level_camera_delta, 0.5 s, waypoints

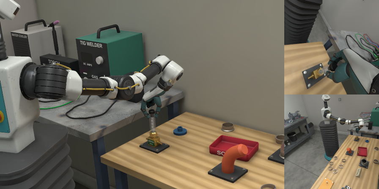R -14 756 1813, 0 100 0, -99 0 12, 18, tips 16 31 124, 24 64 125, 6 63 125, -10 43 56, -22 42 51. Base. Camera 916, -3 34 94, 100 8 0

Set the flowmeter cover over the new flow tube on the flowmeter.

R501501501500523499485t499517495i499493498m500492497r500499500l501499501 B500500500
